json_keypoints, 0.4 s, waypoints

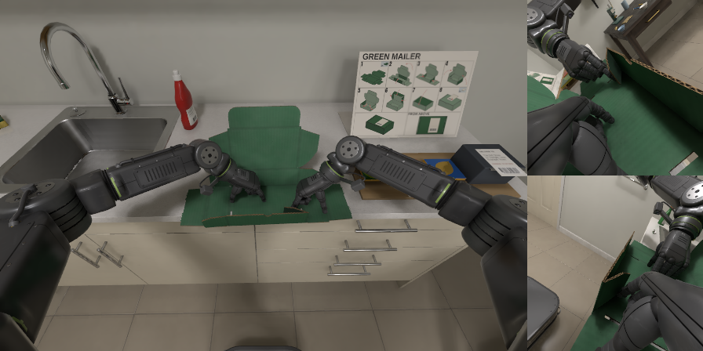R 467 -121 931, -26 -1 -97, -2 100 0, 60, tips 13 -11 103, 12 87 104, 6 37 62, -9 34 55, -18 33 50. L 512 42 922, 1 -2 -100, -2 100 -2, 58, tips 14 10 103, 13 -83 105, 5 -37 62, -9 -33 55, -18 -32 51. Base. Head 0 48. Camera 129 0 1449, 67 0 -74, 0 -100 0
{"right": {"points": [498.2, -120.0, 1047.2, 467.7, -160.8, 931.4, 466.1, -81.0, 931.2], "thumb": [12.7, -10.5, 103.2], "index": [12.2, 87.1, 104.4], "middle": [5.5, 36.8, 62.4], "ring": [-8.5, 33.7, 55.4], "little": [-18.2, 32.9, 50.5]}, "left": {"points": [511.3, 44.4, 1041.9, 511.4, 81.0, 921.2, 512.9, 3.3, 922.7], "thumb": [13.6, 10.3, 102.7], "index": [13.0, -83.4, 105.4], "middle": [4.9, -36.6, 62.2], "ring": [-8.7, -33.4, 55.3], "little": [-17.8, -32.3, 50.6]}, "base": [0.0, 0.0, 0.000], "head": [0.000, 0.832]}

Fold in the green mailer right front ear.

{"right": {"points": [492.8, -115.6, 1044.6, 460.5, -157.8, 929.3, 458.4, -75.2, 929.3], "thumb": [12.5, -10.3, 103.3], "index": [12.8, 92.0, 102.6], "middle": [5.5, 36.9, 62.4], "ring": [-8.0, 34.0, 55.5], "little": [-17.8, 32.8, 50.8]}, "left": {"points": [510.9, 45.2, 1026.0, 510.5, 75.2, 905.6, 512.0, 12.4, 906.4], "thumb": [16.8, 5.7, 103.2], "index": [14.2, -75.7, 107.1], "middle": [4.7, -36.9, 62.0], "ring": [-8.8, -33.5, 55.2], "little": [-17.4, -32.2, 50.5]}}
